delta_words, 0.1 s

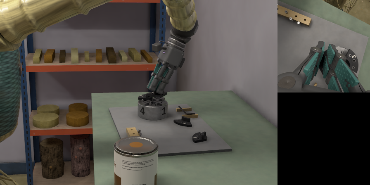R 66 378 1343, -40 91 -12, -28 0 96, 10. Base. Camera 517, 0 29 96, 100 -2 0

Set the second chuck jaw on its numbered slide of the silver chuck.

R left 1 away 29 cw 20 close 3 B500500500
